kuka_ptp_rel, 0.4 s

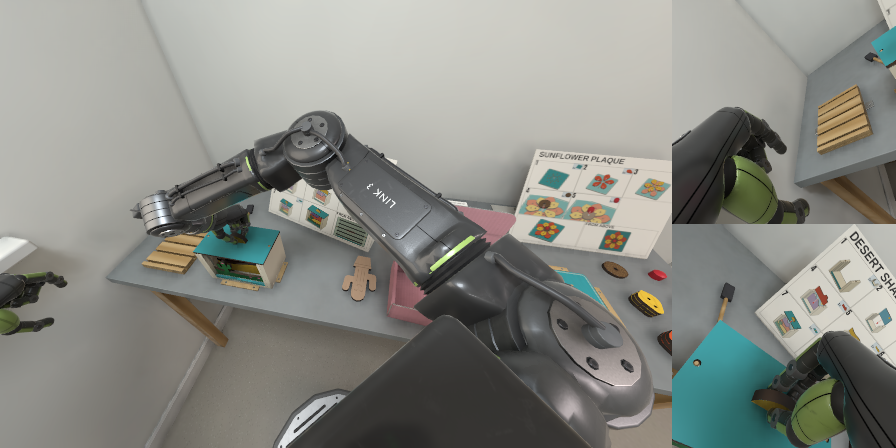R joints 101 0 -118 71 74 -90 119, 572 -48 144, 0 -11 -99, 67 -74 9, 6, tips 13 29 124, 24 50 126, 1 51 124, -10 43 56, -22 42 51. L joints 80 75 -88 110 63 -26 20, 545 291 195, 38 -10 -92, -81 45 -38, 34, tips 15 -13 125, 15 -80 126, 6 -44 74, -10 -40 66, -21 -39 59. Torso joints 430. Base. Head -34 46. Camera 90 -42 600, 57 -39 -72, -56 -83 0

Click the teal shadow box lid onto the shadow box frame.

R: PTP_REL {A1 -1.14, A2 -0.22, A3 -0.36, A4 -0.71, A5 -0.76, A6 0.72, A7 0.32}
R: GRIP(0.0)
R: SET_middle({middle_x -0.2, middle_y -1.2, middle_z -0.7})
L: PTP_REL {A1 0.01, A2 -0.33, A3 -0.06, A4 -0.43, A5 0.23, A6 0.00, A7 -0.23}
L: GRIP(34.0)
